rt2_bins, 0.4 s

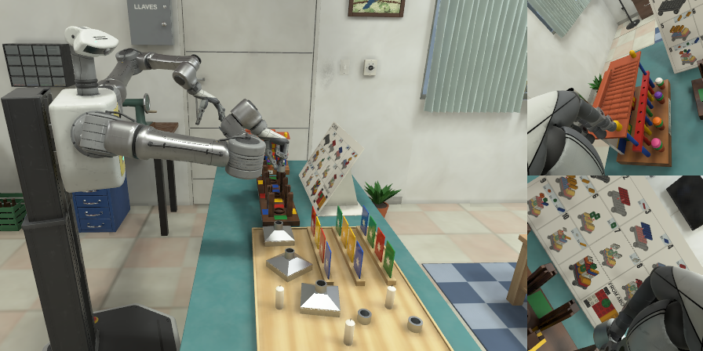R 664 -93 180, 3 -26 -97, 100 1 3, 0, tips 17 43 134, 19 57 135, 7 49 68, -11 47 60. L 512 333 265, 0 0 -100, -97 -26 0, 104, tips 9 10 133, 25 -112 135, 6 -113 135, -11 -113 131. Base. Camera 153 -1310 649, 33 87 -36, 94 -34 1

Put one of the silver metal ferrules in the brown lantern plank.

0 138 183 95 128 127 133 255 128 128 128 128 128 128 128 128 128 128 128 128 128 129 128 128 128 128 0 128 128 128 128 128 128 128 128 128 128 128 128 128 128 128
